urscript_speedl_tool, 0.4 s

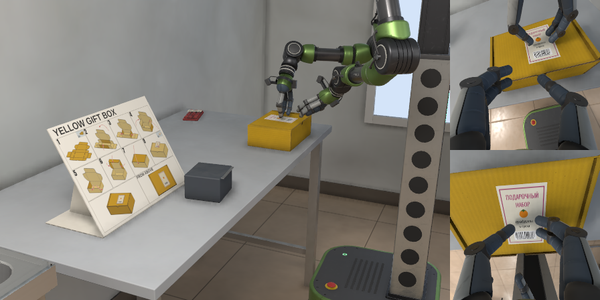R 228 524 2065, -2 100 1, 43 0 90, 33, tips 0 -25 145, 12 24 146, -12 25 147. L 302 501 1974, -70 63 34, 61 27 75, 41, tips 0 29 146, 12 -29 146, -12 -29 147. Base. Camera 632, 0 31 95, 100 0 0

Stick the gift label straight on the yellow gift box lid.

speedl(in_tool([-0.030, 0.000, 0.047, 0.00, 0.00, 0.00]), a=5) # right
rq_move(179) # right
set_thumb([0.000, 0.000, 0.000]) # right
set_index([0.000, 0.000, 0.000]) # right
set_middle([0.000, 0.000, 0.000]) # right
speedl(in_tool([-0.008, -0.019, -0.037, 0.00, -0.02, 0.20]), a=5) # left
rq_move(172) # left
set_thumb([0.000, 0.000, 0.000]) # left
set_index([0.000, 0.000, 0.000]) # left
set_middle([0.000, 0.000, 0.000]) # left
set_base([0.000, 0.000, 0.000])
